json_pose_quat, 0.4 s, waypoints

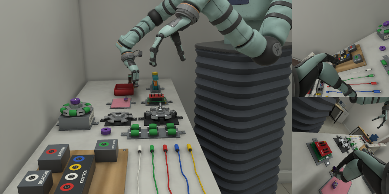R 358 -288 83, -1 -1 -100, 20 98 -1, 1, tips 13 29 104, 13 48 105, 5 38 52. L 520 212 281, 0 0 -100, -100 0 0, 81, tips 13 10 103, 18 -89 104, 3 -90 105. Base. Camera 955 832 409, -48 -83 -29, -86 51 -3
{"right": {"position": [0.358, -0.288, 0.083], "rotation": [0.004, -0.101, -0.995, 0.003], "gripper": 0.001, "thumb": [0.013, 0.029, 0.104], "index": [0.013, 0.048, 0.105], "middle": [0.005, 0.038, 0.052]}, "left": {"position": [0.520, 0.212, 0.281], "rotation": [0.001, 0.707, -0.707, -0.001], "gripper": 0.081, "thumb": [0.013, 0.010, 0.103], "index": [0.018, -0.089, 0.104], "middle": [0.003, -0.090, 0.105]}, "base": [0.000, 0.000, 0.000]}

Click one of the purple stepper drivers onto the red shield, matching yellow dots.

{"right": {"position": [0.343, -0.268, 0.087], "rotation": [0.003, -0.397, -0.918, 0.000], "gripper": 0.000, "thumb": [0.014, 0.036, 0.102], "index": [0.014, 0.043, 0.103]}, "left": {"rotation": [0.000, 0.707, -0.707, -0.002]}}
